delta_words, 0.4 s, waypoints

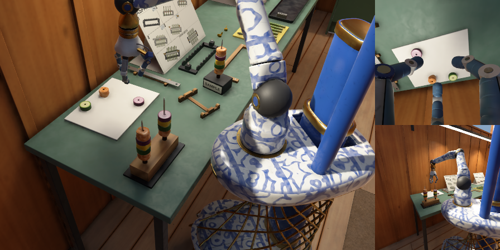R -171 656 960, -5 100 3, -94 -4 -33, 52, tips 0 -34 147, 29 17 147, -29 17 147. Base. Camera 1676, 2 68 74, 100 -3 0

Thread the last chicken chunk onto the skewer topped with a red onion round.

R left 87 down 88 away 92 tipaway 2 cw 5 tipleft 4 open 1t500500500i501500500m499500500 B500500500
